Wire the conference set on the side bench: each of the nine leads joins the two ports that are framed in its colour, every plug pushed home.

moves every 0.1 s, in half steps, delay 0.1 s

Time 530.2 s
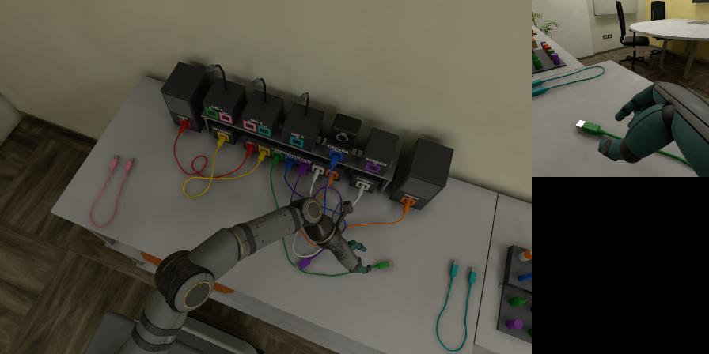C565 R564735310570571514519500402019t513517604i513562605m506536562e466676286

R549528486500504500500t501507499i501494499m500500499
R556536485500504500500t500502500i500497500m499500500
R548540487500504500500t500504500i500496500e549552489
R527538492t499499501i499500501m500500501
R510528497t500502500i500497500
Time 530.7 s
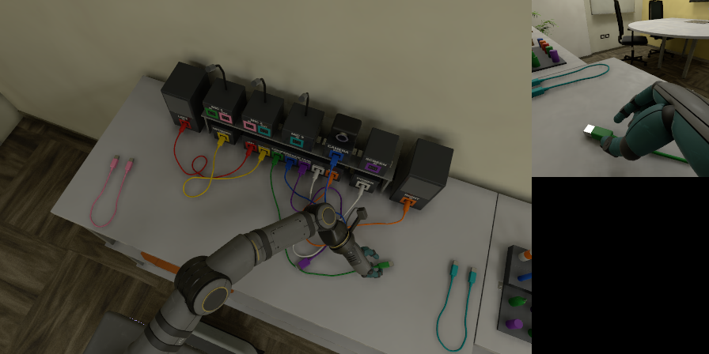C565 R574742307570571511516500401012t513522604i513557605m505536562e475686285

R503518500t500499500i500501500
Rt500499500
hold
hold
Rt500504500i500495500
Ri500495500
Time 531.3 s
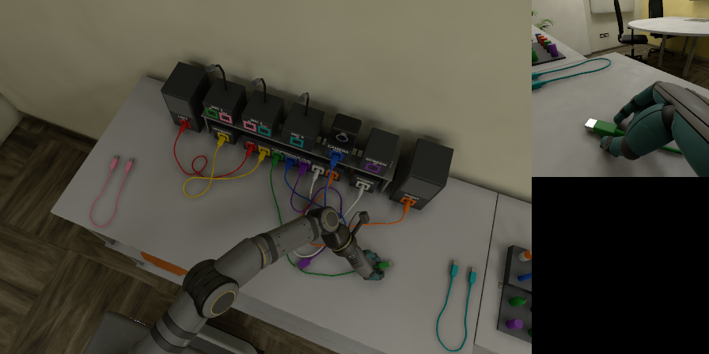C565 R575745307570571511516500401013t513522604i513558605m505536563e475688285

Rt500504500i500495500
Rt499504500i500495500
Ri500495500
Rt500504500i501495500
Rt500502499i500497499
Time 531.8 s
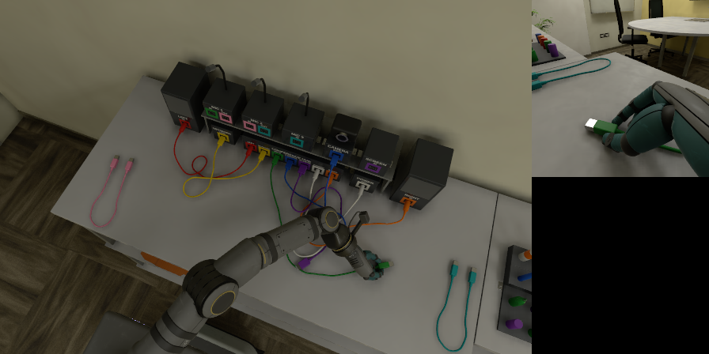C565 R575745307570571511516500401004t513526605i513551606m505536562e475688285

Rt500507498i501493497m500500498
Rt501512496i502488495m500500497
Ri502490496
Rt501507498i501495498m500500497
Rt501505499i501496499m500500497
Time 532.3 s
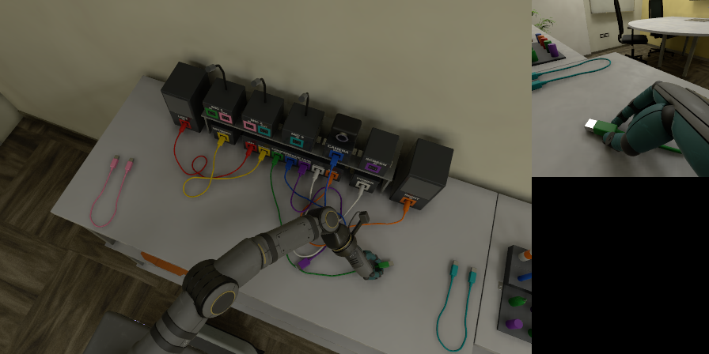C565 R575745307570571511516500401003t513527604i513549605m506536560e475688285

hold
Rm500500497
hold
hold
R500490500t501509497i501491497m500501499
R499476498t501513495i501487495m500501498
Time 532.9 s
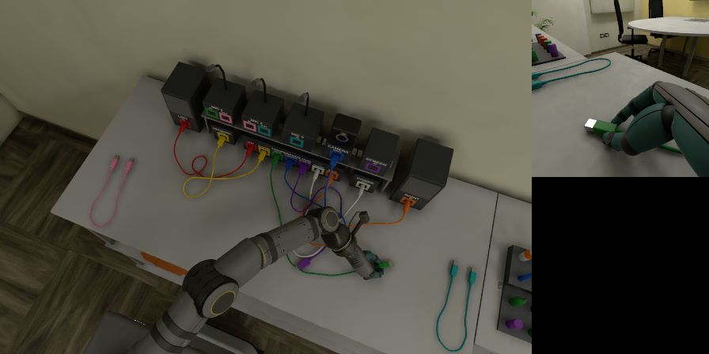C565 R575745307570571511516500401003t513527604i514550605m506537555e475688285

R496454498500498500500i502487495
R491436494500494500500t501513496i502486495m500500498
R473420488500484500500
R456416478500472500500m500500499
R439416471500462500500t502515495i503485494
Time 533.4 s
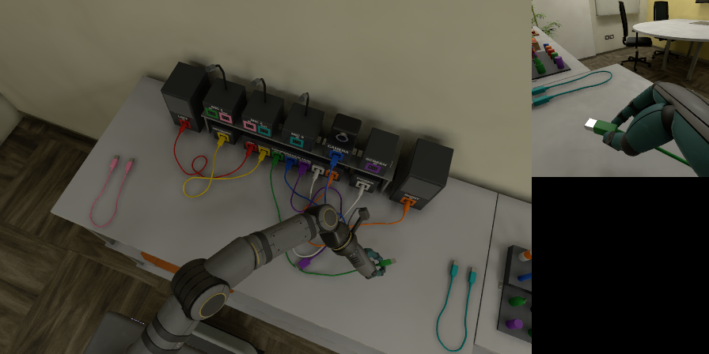C565 R571731305569570518525500403003t513528604i513549605m506537553e469672281

R429420465500458500500t502519493i503482493e409378438
R425424463500456500500t502522491i504479490
R424428465500456500500t503524489i504477488
R420438473500456500500t503527487i505474486
R412450486500456500500t504529485i506472484
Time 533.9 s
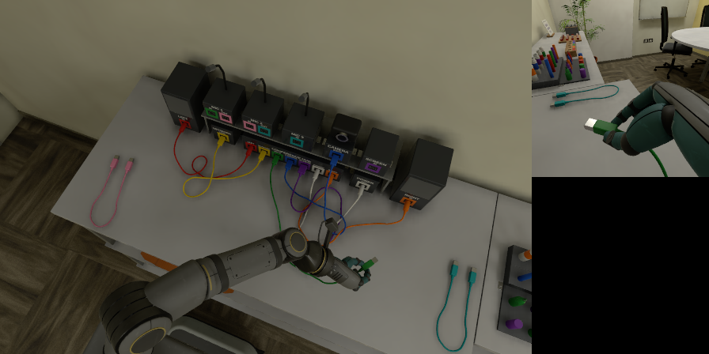C565 R554713299560570540556500417002t513529604i514549605m506538553e450648263

R402470506500456500500t504529486
R393486520500458500500
R387498529500458500500
R387500532501458502500
R388500534501458502500
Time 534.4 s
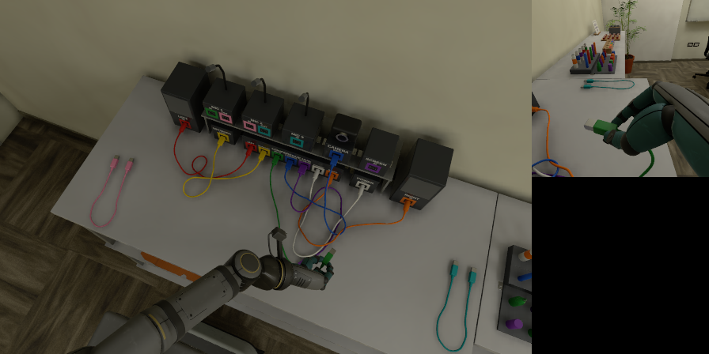C565 R529710303543569558580500440002t513529604i513549605m506538553e440641240

R391500531500460500500
R406500528500466500500
R430502523500474500500
R461500514500484500500
Rt503523490i504478489
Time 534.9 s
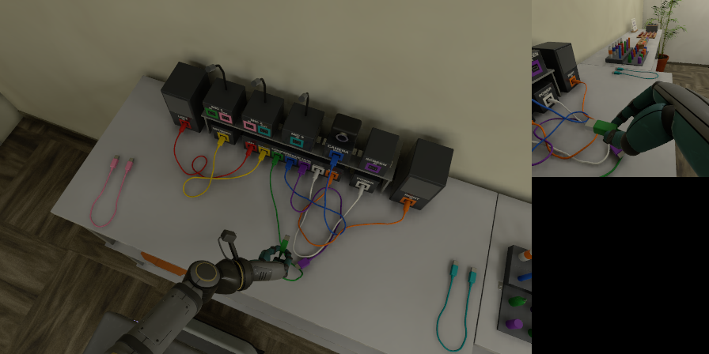C565 R509710309529569567592499461002t513529604i513549605m506538553e436641227

Rt502515494i503485494m500501499
R501500502500500503500t502513495i502487495
hold
hold
hold
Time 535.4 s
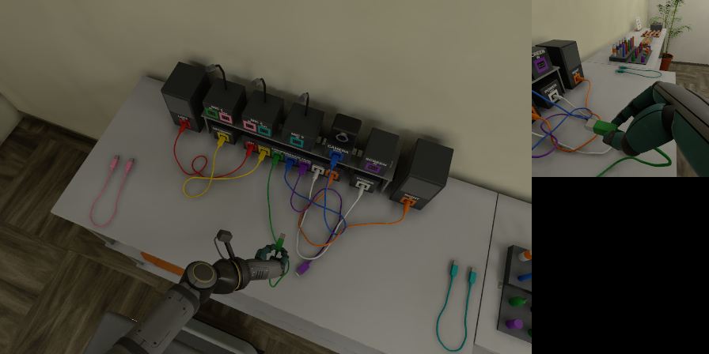C565 R509709309527569567592500462003t513528604i513549605m506539552e436642227

hold
hold
R503502500
hold
R501502502
hold
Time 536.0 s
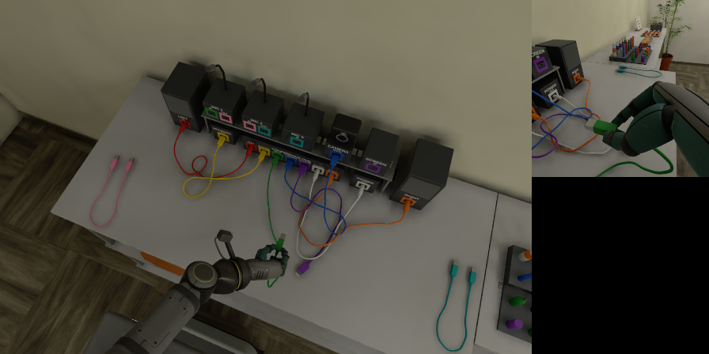C565 R509710309527569567592500462003t514528604i513549605m506539552e436641227

R501500502
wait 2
B502503500
B508513500
B516527500
B523539500
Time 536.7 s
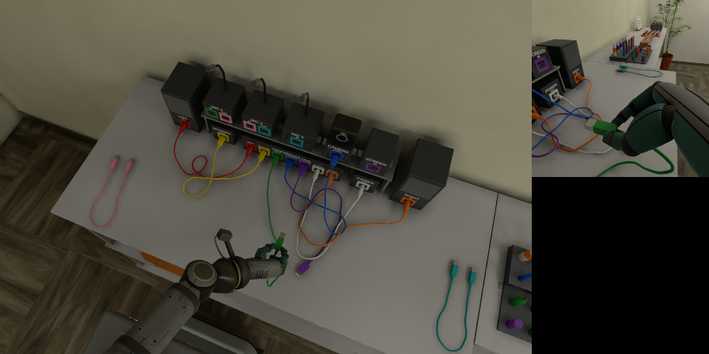C565 R507710312527569567592501462003t514528604i513549605m506539552e433641232

B527546499
B528546499
B525542499
B519532500
B511519500
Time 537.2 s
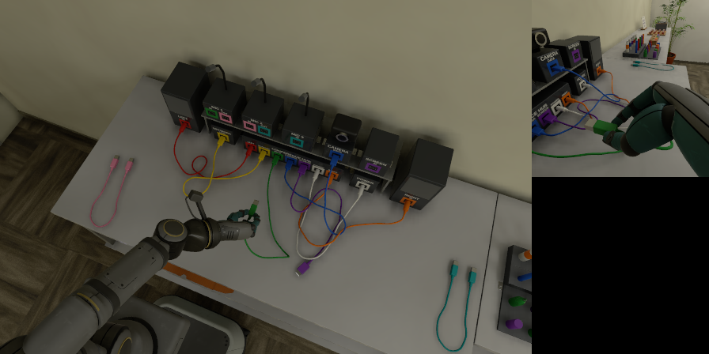C565 R491710334528569567592500462003t514528604i513549605m506539552e417641253

hold
hold
hold
hold
hold
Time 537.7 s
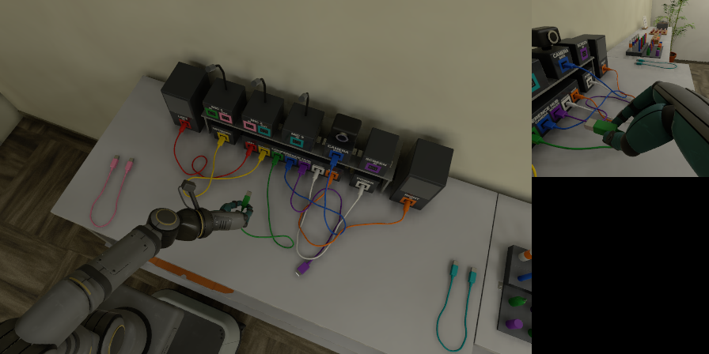C565 R489710336528569567592500462003t514528604i513549605m506539552e416641254

hold
hold
R491498512
R476494525
R454488549
R434482569
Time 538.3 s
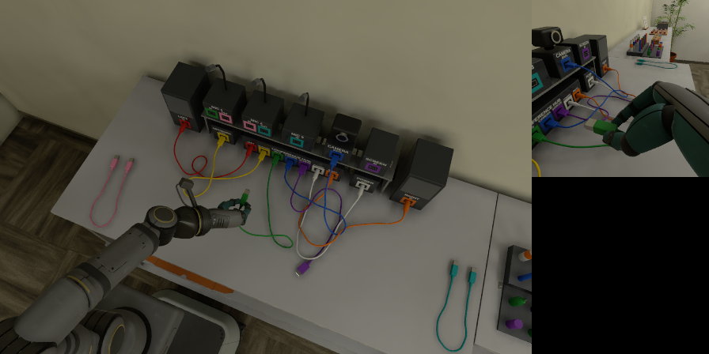C565 R486709338528569567592500462003t514528604i513549605m506539552e416641255

R421482584
R414486592498500501500
R412494593
R415498596
R428496601t501515495i503485494m500499501
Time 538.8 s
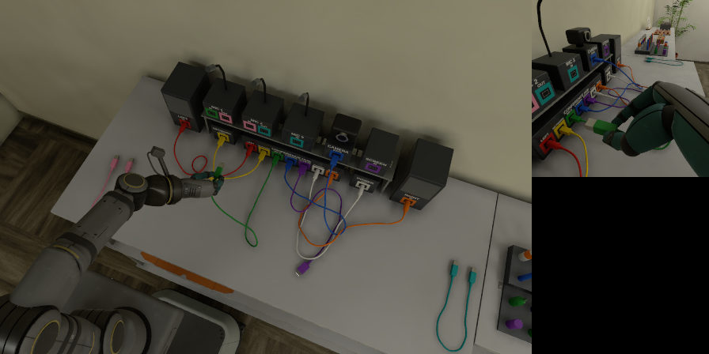C565 R468706357528570566592500461003t514528604i513549605m506539552e416641268

R447490607
R474484612t501518493i503482492
R495482614498498501500t503521492i503479491
R508492601t504524490i502477488
R511508582t506526488i501474486
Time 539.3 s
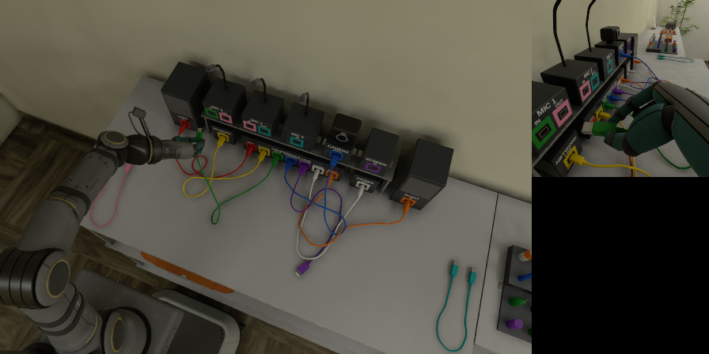C565 R459704382527571565592500461002t511529604i516549605m506538553e414646289

R512526553t507529486i505472484
R511538532
R509536516t506527488i505475487
R506526508t505520493i503482492m500501499
R502514503t504514495i502488495
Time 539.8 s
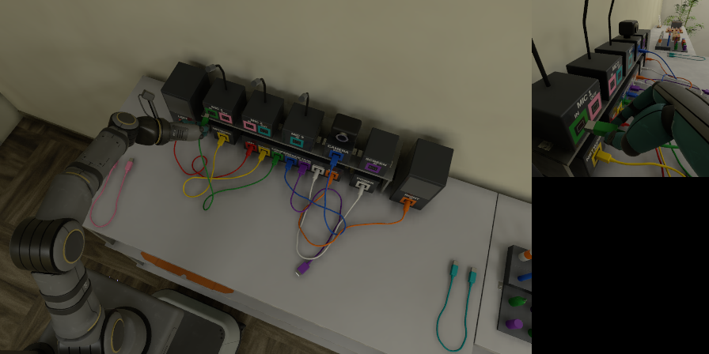C565 R461710392527571566592500462002t512528604i513548605m506538553e414650297

hold
Ri500487494
Rt503513496
hold
hold
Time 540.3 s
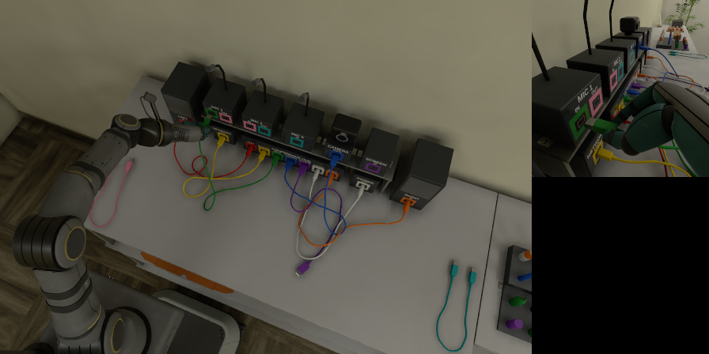C565 R461711392527570566593500462003t514528604i514550605m506539552e414650298

hold
R503498498
hold
hold
hold
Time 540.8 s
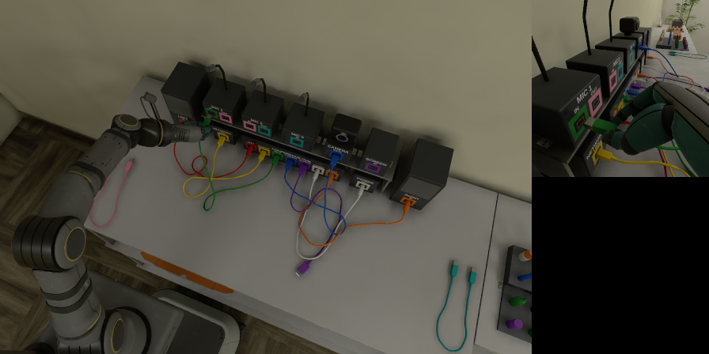C565 R461711392527570566593500462003t514528604i515549605m506539552e414650297

hold
R501500502496504501500t502513496i501488496m500499501
R500500503494506502500t502512496i500489496
R498502504491508504500t502511496
R498502504491508504500i501489496
R501500504t501510497
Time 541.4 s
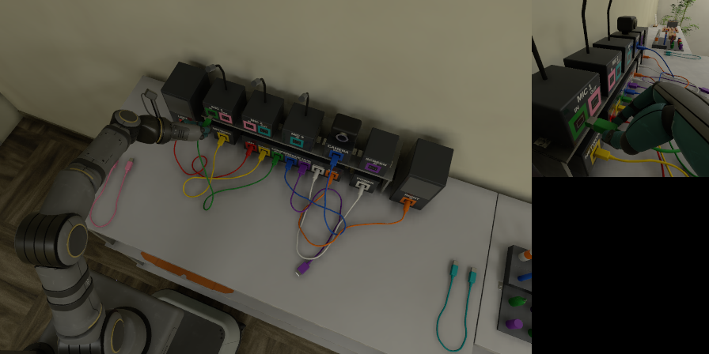C565 R461711392528574561591500458003t515528604i513550605m506538553e415651300

R502500506496502501500
R505500506i501490497
R506498508
R506498508
R504500509t500509497
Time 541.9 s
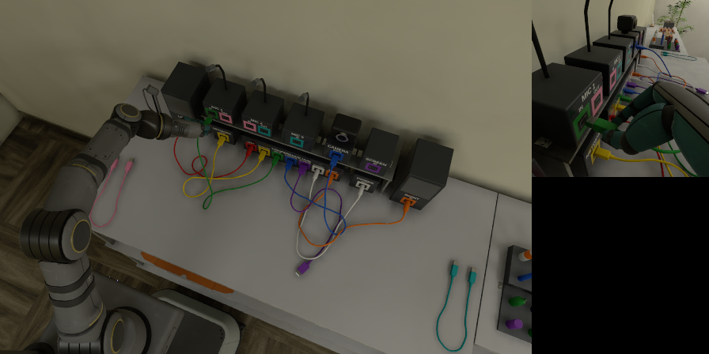C565 R462711394529575559590499457003t515528604i513550605m506538553e415653302

R503500508
R505500506
Rt500510497i502488496
R504500505t501512496i503486495
Rt502515495i503484494
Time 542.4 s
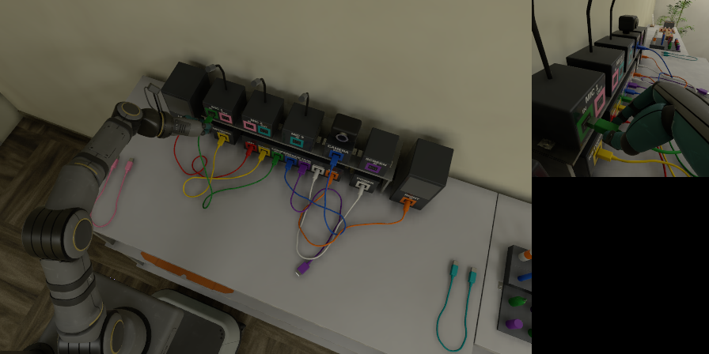C565 R462711395529575559590499457003t514528604i513550605m506538553e415653303

Rt502517494i503482493
Rt502519492i503480491
R502500503t502521491i504478490
R500500497
R497500492
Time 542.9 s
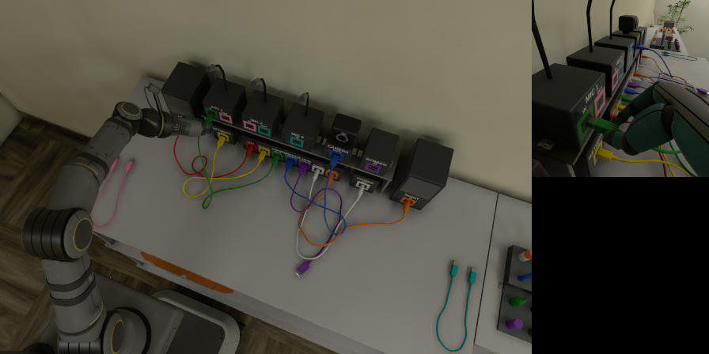C565 R462711395529575559590499457002t514529604i513550605m506538553e415653302

R495500494
R494498499t502514495i503484494
R499498506t501508498i502490497
R502498509i501490496
R505500506
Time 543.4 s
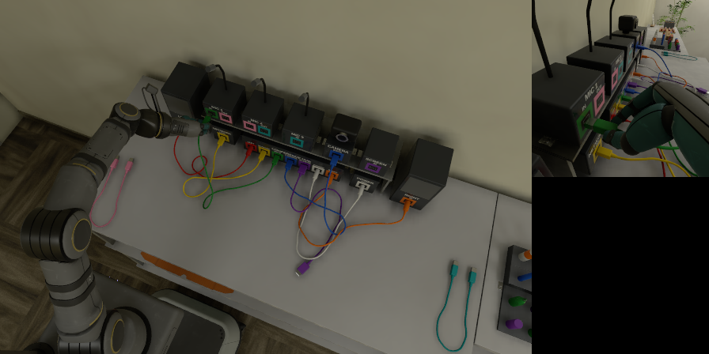C565 R461711395529575559590499457003t513528604i514550606m506538553e415653302

R505498506t501509497
Rt502512496i502488496
Rt503514495i502486495
Rt504516494i503484493
Rt504518493i503481492
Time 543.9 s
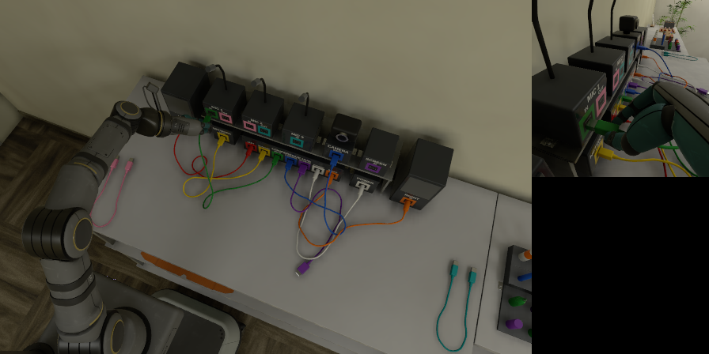C565 R461711395529575559590499457002t512529604i513550605m506538553e415654303

Rt504519492i504479491
R501500504t505520492i502478490
Ri497478489
Rt508517494i501480491
Rt508515495i503484494
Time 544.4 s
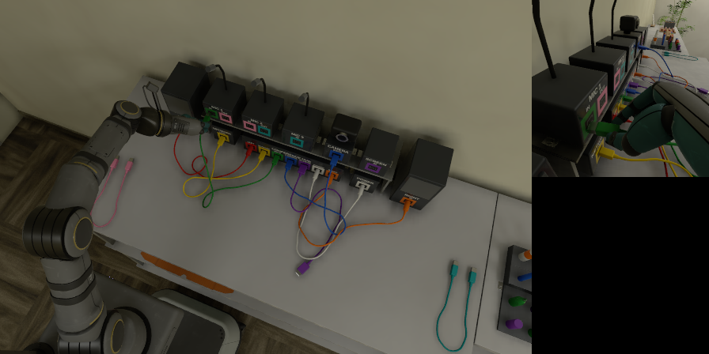C565 R461711395529575559590499457002t511529604i514549605m506538553e415654303

Rt508517493i503482492
Rt507520492i502479490
R503500500i503478490
R500500493
R502502489t507521492
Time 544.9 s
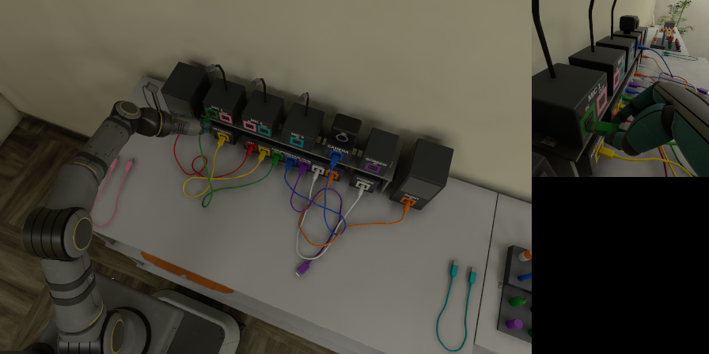C565 R461711395528575559590499457002t513529604i514549605m506538553e415653303

R507502490t506516494i502483493
R512504493t503510497i501490497
R511502502t501509497i501491497
R508502507
R505500506t499509497
